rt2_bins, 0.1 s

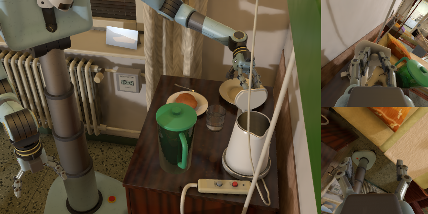R 515 -241 242, 0 0 -100, 0 -100 0, 104. L 567 510 298, 84 -46 -28, -36 -87 34, 23. Camera 1264 -321 1075, -65 42 -64, 55 83 -1

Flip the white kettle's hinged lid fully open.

0 128 128 128 128 128 128 0 128 128 128 128 128 128 223
